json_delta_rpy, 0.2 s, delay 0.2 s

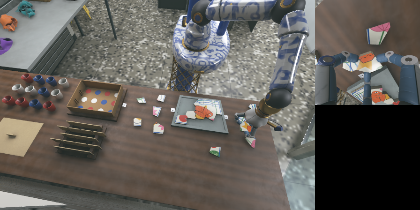R 500 284 44, 1 0 -100, 47 -88 1, 45, tips 0 -31 134, 27 15 134, -27 15 133. Base. Camera 873 -97 753, -52 -8 -85, -15 99 0

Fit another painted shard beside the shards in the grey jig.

{"arm": {"position": {"x": -16.6, "y": -47.5, "z": 0.1}, "rotation": {"roll": 0.3, "pitch": 0.2, "yaw": 1.8}, "grip": 0.22}}
